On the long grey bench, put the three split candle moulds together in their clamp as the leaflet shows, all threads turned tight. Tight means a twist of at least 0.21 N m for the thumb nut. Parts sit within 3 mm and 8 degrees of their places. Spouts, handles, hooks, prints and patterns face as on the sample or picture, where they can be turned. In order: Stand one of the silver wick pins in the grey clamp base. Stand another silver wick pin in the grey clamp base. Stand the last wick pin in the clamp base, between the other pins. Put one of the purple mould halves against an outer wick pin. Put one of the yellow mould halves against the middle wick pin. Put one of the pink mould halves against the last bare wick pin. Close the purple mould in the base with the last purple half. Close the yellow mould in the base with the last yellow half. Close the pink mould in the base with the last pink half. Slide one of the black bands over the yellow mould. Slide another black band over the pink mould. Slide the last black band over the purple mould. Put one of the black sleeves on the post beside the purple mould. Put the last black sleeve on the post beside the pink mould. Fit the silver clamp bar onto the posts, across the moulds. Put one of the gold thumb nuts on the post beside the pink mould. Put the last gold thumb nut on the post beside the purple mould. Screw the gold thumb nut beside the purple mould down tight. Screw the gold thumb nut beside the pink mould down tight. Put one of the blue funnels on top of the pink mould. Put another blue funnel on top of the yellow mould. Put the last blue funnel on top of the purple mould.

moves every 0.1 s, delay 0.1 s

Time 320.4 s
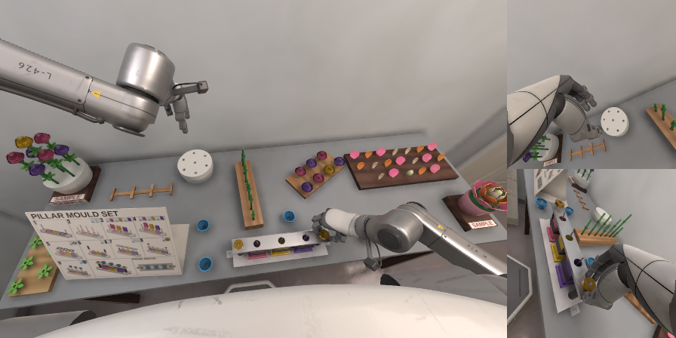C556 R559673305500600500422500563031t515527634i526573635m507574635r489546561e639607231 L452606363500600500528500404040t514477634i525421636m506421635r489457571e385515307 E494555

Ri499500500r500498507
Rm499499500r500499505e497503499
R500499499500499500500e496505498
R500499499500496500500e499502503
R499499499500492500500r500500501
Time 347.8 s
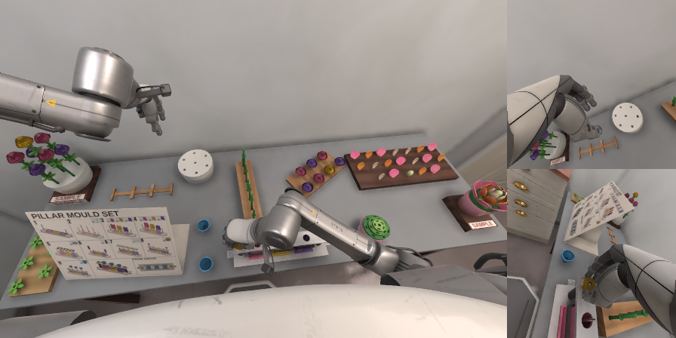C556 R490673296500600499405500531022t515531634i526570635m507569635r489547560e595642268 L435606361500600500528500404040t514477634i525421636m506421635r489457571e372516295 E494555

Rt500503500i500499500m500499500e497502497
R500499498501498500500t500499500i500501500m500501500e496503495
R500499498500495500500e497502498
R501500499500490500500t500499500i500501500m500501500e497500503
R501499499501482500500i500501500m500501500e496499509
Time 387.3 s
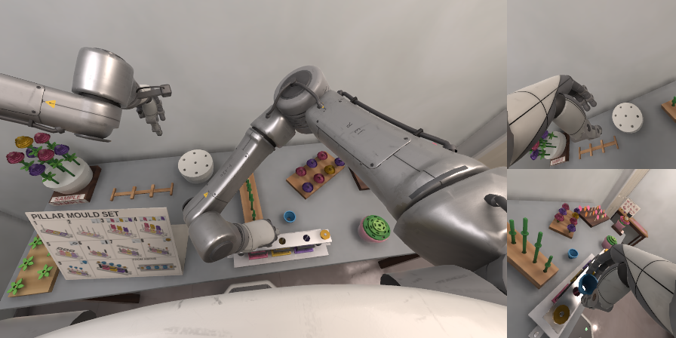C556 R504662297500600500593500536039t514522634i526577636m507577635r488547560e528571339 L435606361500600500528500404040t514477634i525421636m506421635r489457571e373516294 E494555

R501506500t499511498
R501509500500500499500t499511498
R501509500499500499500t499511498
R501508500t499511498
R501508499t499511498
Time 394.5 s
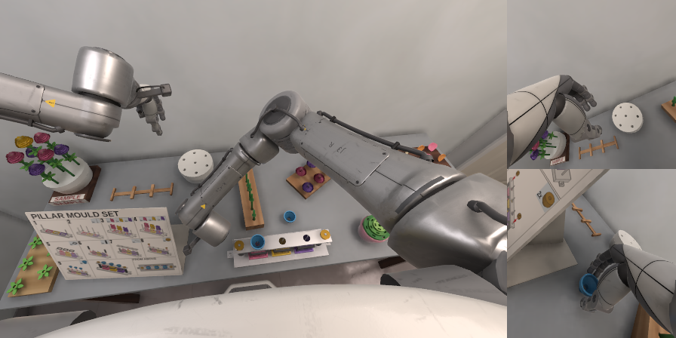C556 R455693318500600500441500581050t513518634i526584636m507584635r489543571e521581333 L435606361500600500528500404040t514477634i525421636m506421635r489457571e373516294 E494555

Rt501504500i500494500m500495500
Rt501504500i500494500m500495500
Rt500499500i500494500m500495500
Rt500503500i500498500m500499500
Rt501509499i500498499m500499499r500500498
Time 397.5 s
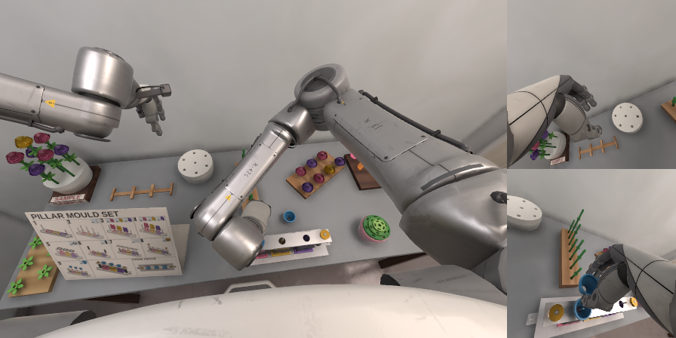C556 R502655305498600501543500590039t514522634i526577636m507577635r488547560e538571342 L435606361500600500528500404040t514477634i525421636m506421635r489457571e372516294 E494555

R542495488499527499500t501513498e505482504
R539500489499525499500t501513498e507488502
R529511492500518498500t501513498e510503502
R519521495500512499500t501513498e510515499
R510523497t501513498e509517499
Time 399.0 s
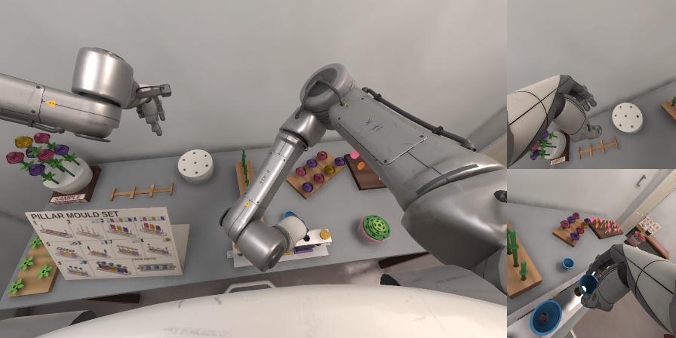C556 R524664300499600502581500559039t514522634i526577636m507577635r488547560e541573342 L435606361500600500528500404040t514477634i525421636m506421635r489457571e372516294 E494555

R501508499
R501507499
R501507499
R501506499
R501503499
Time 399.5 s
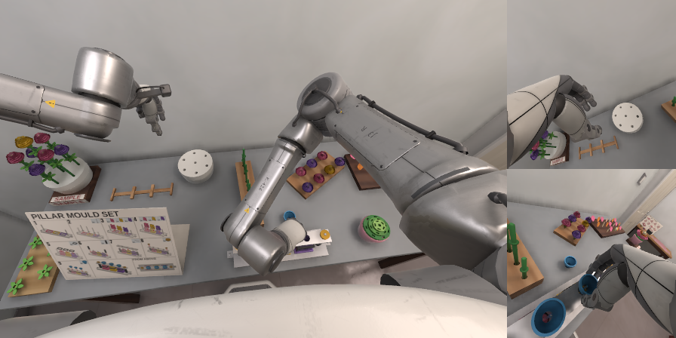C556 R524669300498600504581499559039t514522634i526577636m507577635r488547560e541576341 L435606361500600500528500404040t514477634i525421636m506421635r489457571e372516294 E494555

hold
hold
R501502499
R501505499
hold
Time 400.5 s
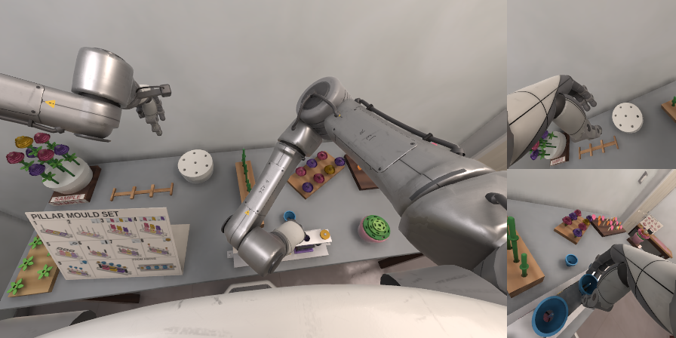C556 R524671300498600504581499559039t514522634i526577636m507577635r488547560e541578340 L435606361500600500528500404040t514477634i525421636m506421635r489457571e372516294 E494555

hold
Rt501507499i500496499m500497499
Rt500501500i500499500m500499500
Rt500499500i500501500m500501500
hold
Rt500499500i500501500m500501500
Ri500501500m500501500
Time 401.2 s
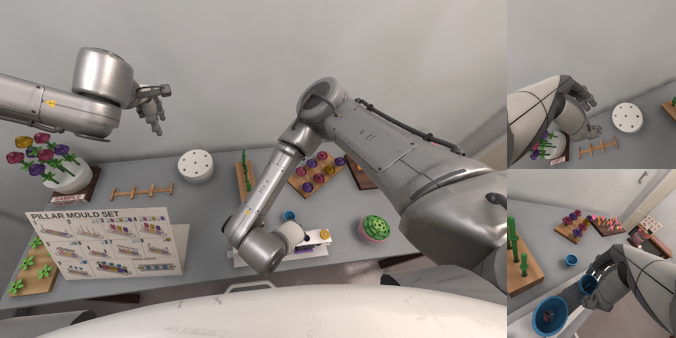C556 R524671300498600504581499559043t513520635i526579636m507579635r488547560e541578340 L435606361500600500528500404040t514477634i525421636m506421635r489457571e372516294 E494555

Rt499496500i500505500m500505500
Rt499494500i500509500m500508500r500498505
Rm500508500r501497507
Rr501497507
Rr500499506
hold
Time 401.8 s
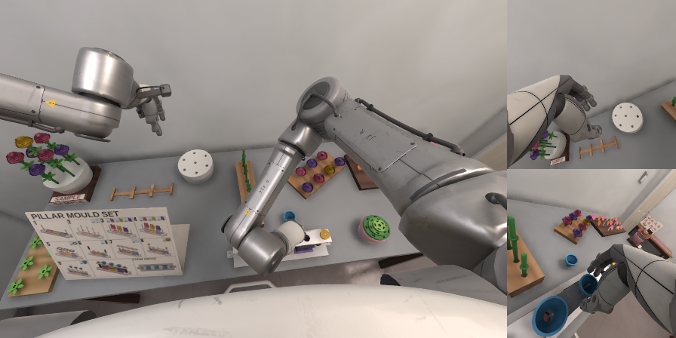C556 R524671300498600504581499559058t513514635i526588636m507588635r489544567e541578340 L435606361500600500528500404040t514477634i525421636m506421635r489457571e372516294 E494555

Rr500500503
hold
R501497499
R501492499
R502486499
R502478500
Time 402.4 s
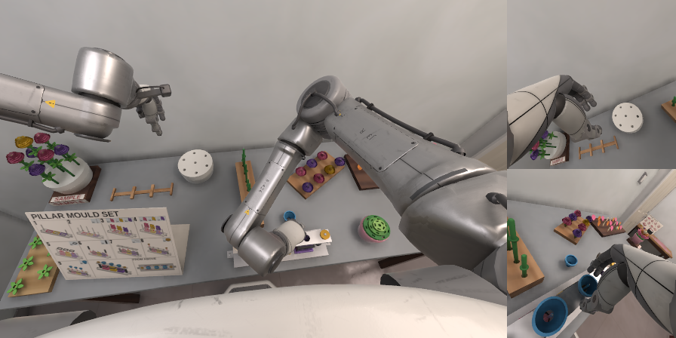C556 R524670300498600504581499559058t512513635i526588636m507588635r489544571e541577341 L435606361500600500528500404040t514477634i525421636m506421635r489457571e372516294 E494555

R505476509500497500500
R512482525499493499500
R517494537499490499500
R519508541499489499500
R518519538499489499500
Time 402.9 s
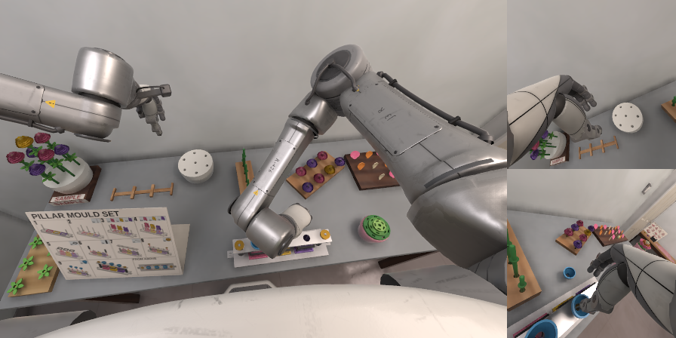C556 R528661309498600503575499566058t512513635i526588636m507588635r489544571e548563345 L435606361500600500528500404040t514477634i525421636m506421635r489457571e373516295 E494555

R515528533499490499500
R512534526499492500500
R508537517500495500500
R505534509
R502525502500499500500
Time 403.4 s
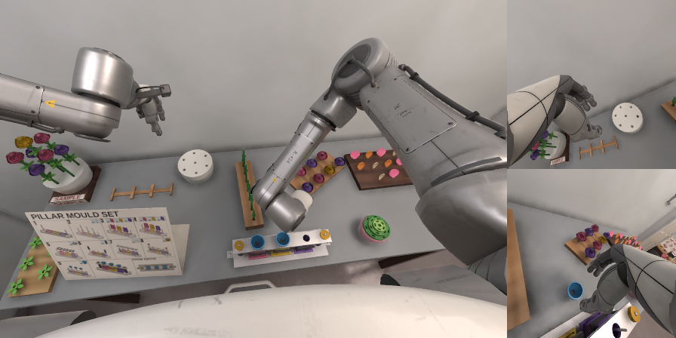C556 R535677326500600500564500577058t512513635i526588636m507588635r489544571e556564345 L435606360500600500528500404040t514477634i525421636m506421635r489457571e372516294 E494555

R501514500
R501506499
hold
hold
hold
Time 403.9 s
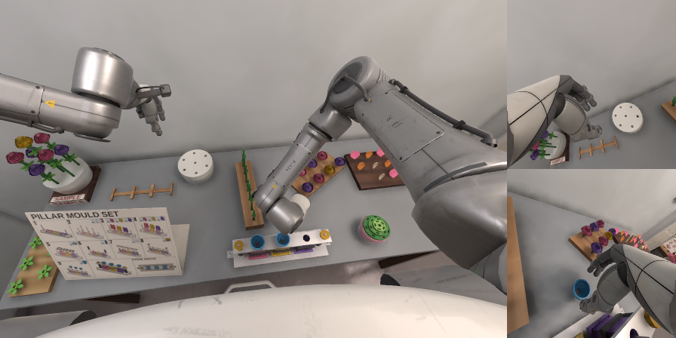C556 R536685327500600500563500578058t512513635i526588636m507588635r489544571e556570344 L435606360500600500528500404040t514477634i525421636m506421635r489457571e372516294 E494555

R500508499
R499516500
R499519500
R500516499
R501509499
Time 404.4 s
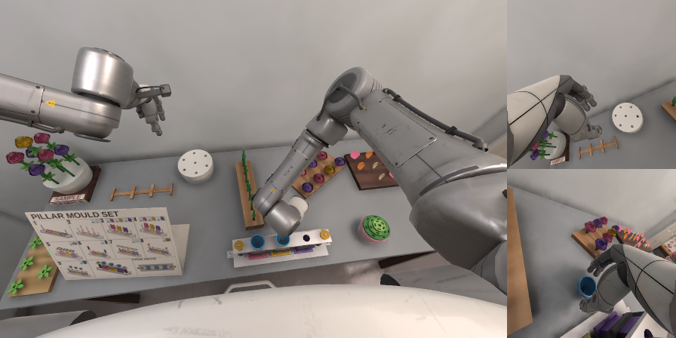C556 R535691327500600500563500578058t512513635i526588636m507588635r489544571e556574343 L435606360500600500528500404040t514477634i525421636m506421635r489457571e372516294 E494555

R501503499
hold
hold
R501499499t500502500i500498500m499498500
Rt501505500i500495500m499495500
Rm500495500
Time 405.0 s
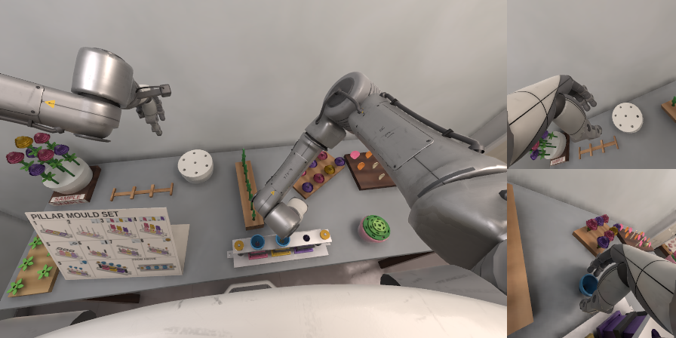C556 R535693327500600500563500578057t513514635i526587636m507587635r489544571e555576342 L435606360500600500528500404040t514477634i525421636m506421635r489457571e372516294 E494555

Rt501504500i500494500m500495500
Rt501504500i500493500m500495500
Rt501505500i500493500m500495500
Ri500493500m500495500
Rt500500499i499497500m500495500
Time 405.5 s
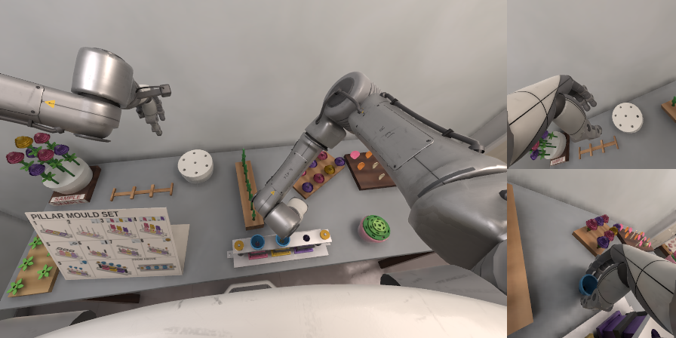C556 R535693327500600500563500578042t514520635i526578636m507579635r489544571e555576342 L435606360500600500528500404040t514477634i525421636m506421635r489457571e372516294 E494555

Rt500502499i499496499m500499500
Rt501508499i499495499m500499499
Rt501513498i500494498m500498498r500500497
Rt501515498i499493499m500496499
Rt501514498i499493498m500495499r500500497
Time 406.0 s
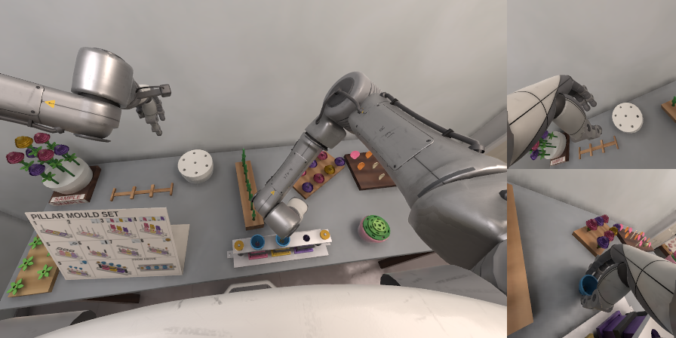C556 R535693327500600500563500578040t514521634i526576636m507578635r489544570e555576342 L435606360500600500528500404040t514477634i525421636m506421635r489457571e372516294 E494555

Rt501513498r500500497
Rt501512498i499492498r500500497
Rt501512498r500500497
Rt501512498r500501497
Rt501512498r500501497
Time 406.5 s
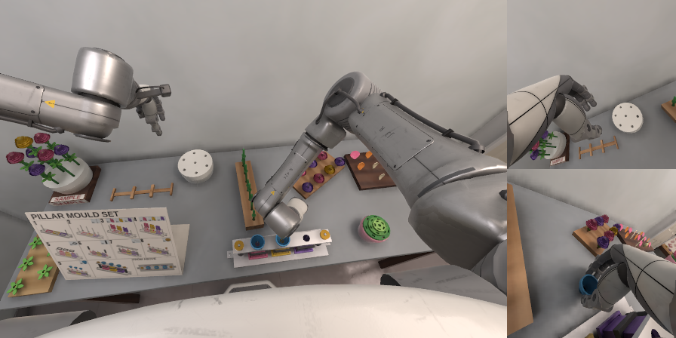C556 R535693327500600500563500578039t514522634i526576636m507578635r489544565e555576342 L435606360500600500528500404040t514477634i525421636m506421635r489457571e372516294 E494555

R501498499t500512498r500501497
R501492499t500512498
R501483498t500512498r500501498
R503472494t500512498
R505463488t500512498r500502499
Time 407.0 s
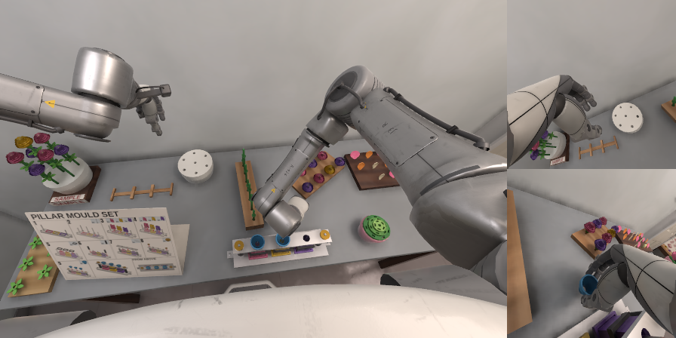C556 R535688326499600500563500578039t514522634i526576636m507578635r489545561e556574343 L435606360500600500528500404040t514477634i525421636m506421635r489457571e372516294 E494555

R507459480t500512498e499472505
R510457474t500512498e498475503
R511457470t500512498e500481501
R512460468t500512498e500485501
R512466469t500512498
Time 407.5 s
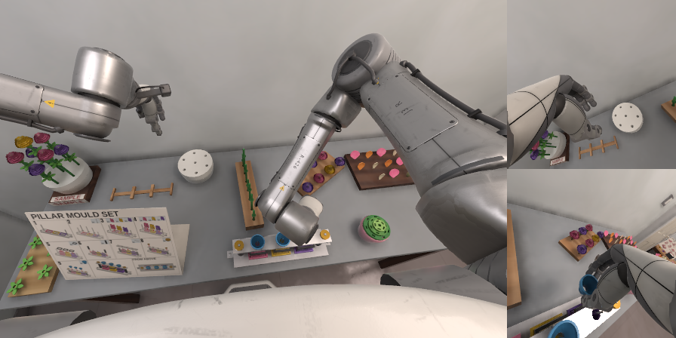C556 R539665314499600500563500578039t514522634i526576636m507577635r489547560e556561345 L435606360500600500528500404040t514477634i525421636m506421635r489457571e372516294 E494555

R511474472t500512498
R509488476t500512498
R507502481t500512498
R505511488t500512498
R502515495t500512498
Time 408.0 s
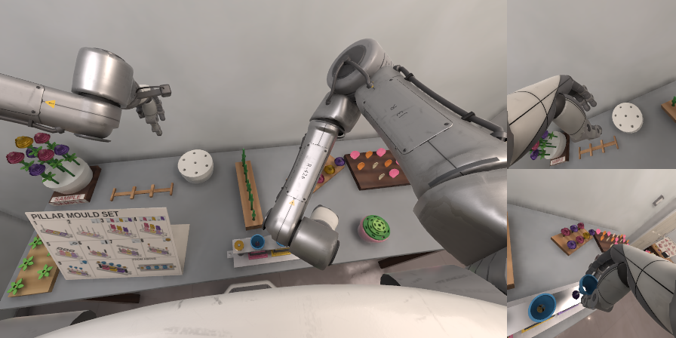C556 R544658302499600500563500578039t514522634i526576636m507577635r489547560e554563345 L435606361500600500528500404040t514477634i525421636m506421635r489457571e372516294 E494555

R501511499t500512498
Rt500512498
Rt500512498
Rt500512498
R501500498501500500500t500512498
R500503499502500499500t500512498
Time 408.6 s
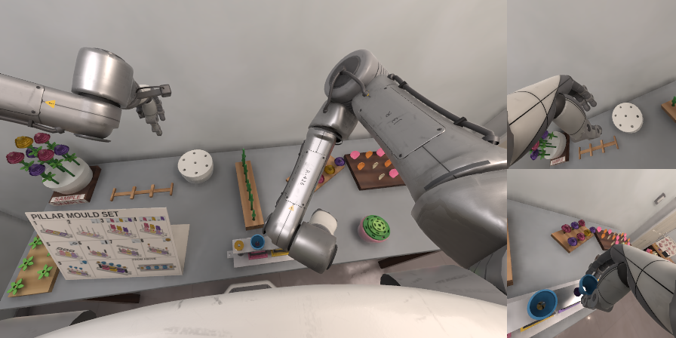C556 R544662302500600500563500578039t514522634i526576636m507577635r489547560e554567345 L435606361500600500528500404040t514477634i525421636m506421635r489457571e372516294 E494555

R500507499502500499500t500512498
R500509499502500499500t500512498
R501509499t500512498
R501508499501500499500t500512498
R501508499t500512498
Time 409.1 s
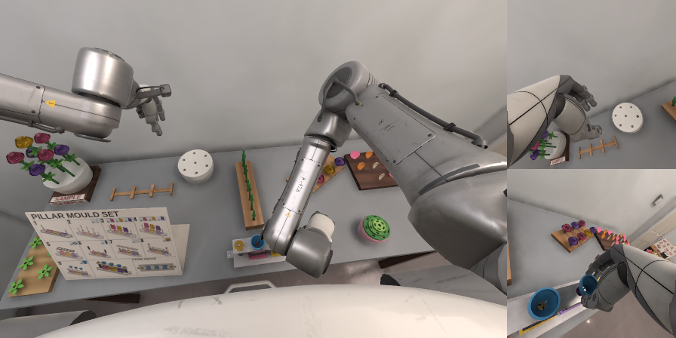C556 R544666302501600503563497578039t514522634i526576636m507577635r489547560e552572344 L435606361500600500528500404040t514477634i525421636m506421635r489457571e372516294 E494555

R501507499t500512498
R501506499t500512498m500495498
R501504499t500512498
Rt499512498
Rt499512498
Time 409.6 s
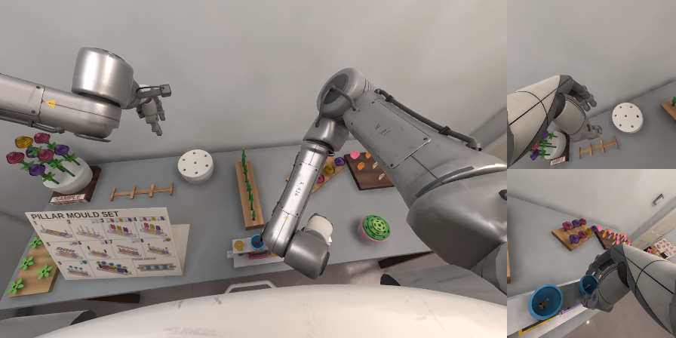C556 R544669302502600503563496578039t514522634i526576636m507577635r489547560e552574343 L435606361500600500528500404040t514477634i525421636m506421635r489457571e372516294 E494555

Rt499512498
Rt499512498
R501502499t499512498
R501504499t499512498
R501503499t499512498
R501501499t499512498
Rt499512498
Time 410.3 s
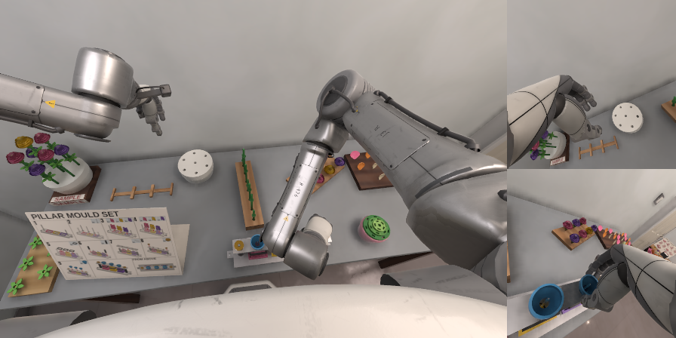C556 R544671302502600503563496577039t514522634i526576636m507577635r489547560e552575343 L435606361500600500528500404040t514477634i525421636m506421635r489457571e372516294 E494555

Rt499512498
Rt499509498i499494499m500496499
Rt500503500i500498500m500499500
Rt500499500i500501500m500501500
hold
Ri500501500m500501500
Rt500499500i500501500m500501500
Rt500497500i500503500m500503500
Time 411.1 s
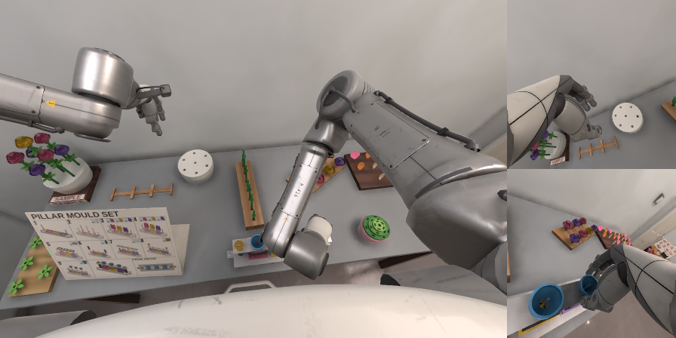C556 R544671302502600503563496578043t513520634i526578636m507579635r489547560e552575343 L435606361500600500528500404040t514477634i525421636m506421635r489457571e372516294 E494555

Rt499495500i500507500m500506500r500499503
Rt499497500m500505500r500497506
Rt500499500i499504500r500497507
Rr500498507
Rt500501500r500499505
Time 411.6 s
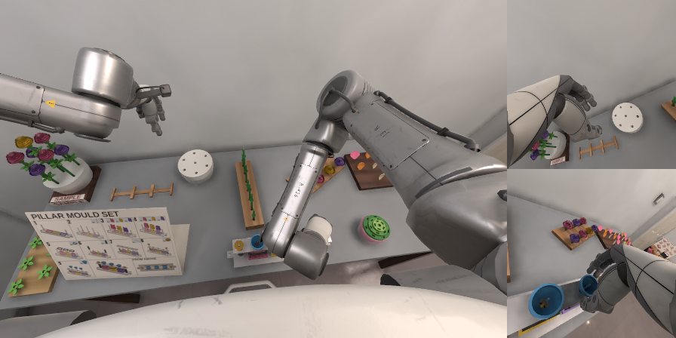C556 R544671302502600503563496578053t513516634i526584636m507585635r489544566e552575343 L435606361500600500528500404040t514477634i525421636m506421635r489457571e372516294 E494555

R501499499
R501494499
R501487499r500500501
R502478501500499500500
R505472505500497500500
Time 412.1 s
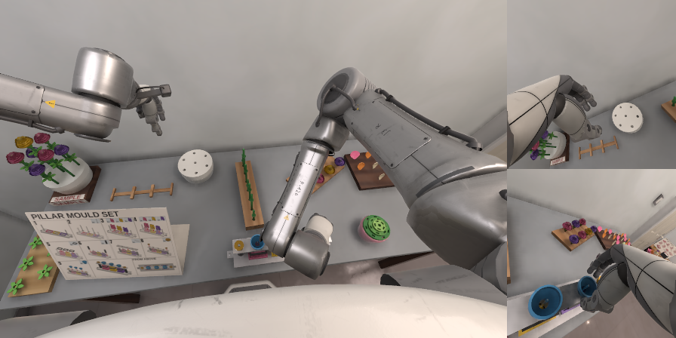C556 R544668302502600503563496578052t513517634i525585636m507585635r489543571e552574343 L435606361500600500528500404040t514477634i525421636m506421635r489457571e372516294 E494555

R514476519500491501500
R524484533499485501500
R530492541499482500500
R531498543499481500500e538451498
R530502543499481500500e557460492
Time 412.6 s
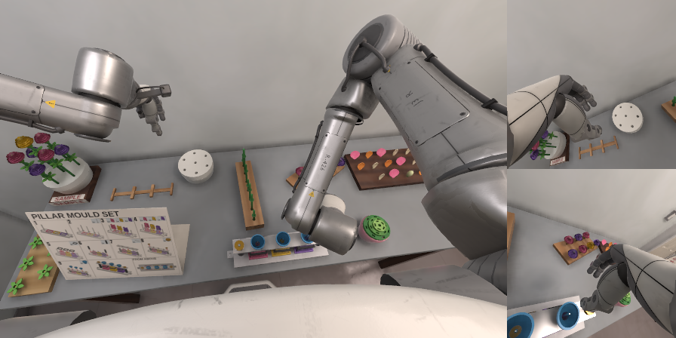C556 R553658315500600502546498589052t513517634i525585636m507585635r489543571e561551346 L435607361500600500528500404040t514477634i525421636m506421635r489457571e372516294 E494555

R528504541499481500500e567468486
R523504532500485500500e560479484
R515504521500490500500e569498476
R510506516500492501500e597519457
R512505517500493501500e597524447
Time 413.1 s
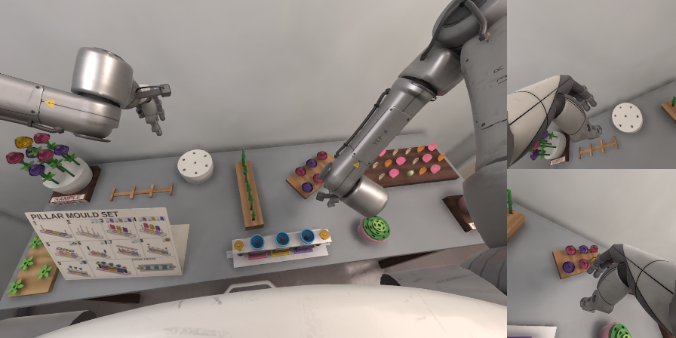C556 R564660334500600500518500598052t513517634i525585636m507585635r489543571e593538338 L435606360500600500528500404040t514477634i525421636m506421635r489457571e372516294 E494555

R516504517501494500500e568520454
R512506514501494501500e541517467
R505505508e522511481
R501501503500499501500e507505493
Re502502498
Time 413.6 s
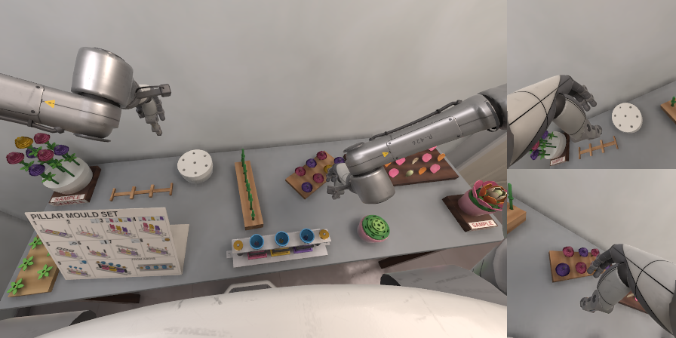C556 R570664342500600500507500600052t513517634i525585636m507585635r489543571e624547319 L435606361500600500528500404040t514477634i525421636m506421635r489457571e371516294 E494555

hold
hold
hold
hold
R499500498
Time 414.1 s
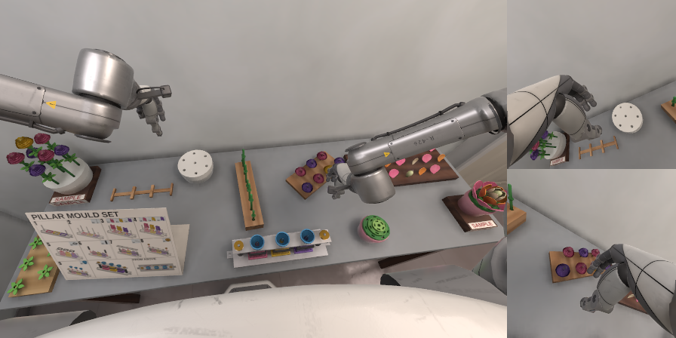C556 R570664343500600500507500600052t513517634i525585636m507585635r489543571e626548318 L435607361500600500528500404040t514477634i525421636m506421635r489457571e372517294 E494555

R498499498
hold
R499499499
hold
hold
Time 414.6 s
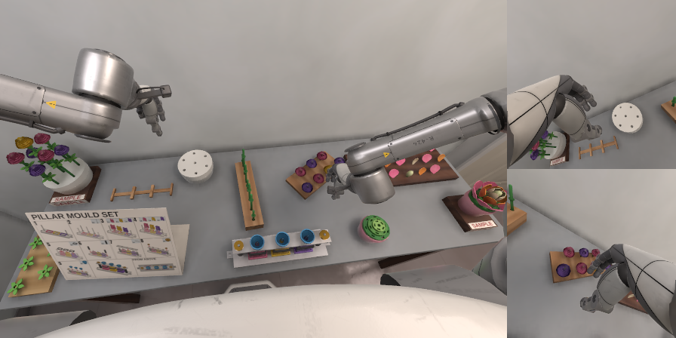C556 R570664342500600500507500600052t513517634i525585636m507585635r489543571e626548318 L435607361500600500528500404040t514477634i525421636m506421635r489457571e372517294 E494555

hold
hold
hold
hold
hold
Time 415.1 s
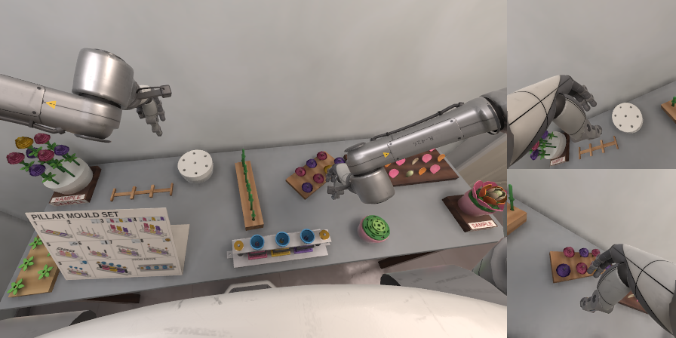C556 R570664342500600500507500600052t513517634i525585636m507585635r489543571e626548318 L435607361500600500528500404040t514477634i525421636m506421635r489457571e372517294 E494555

hold
hold
hold
hold
hold
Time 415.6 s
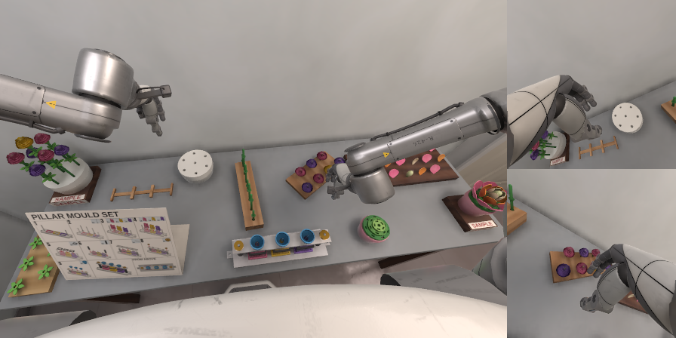C556 R570664342500600500507500600052t513517634i525585636m507585635r489543571e626548318 L435607361500600500528500404040t514477634i525421636m506421635r489457571e372517294 E494555

done
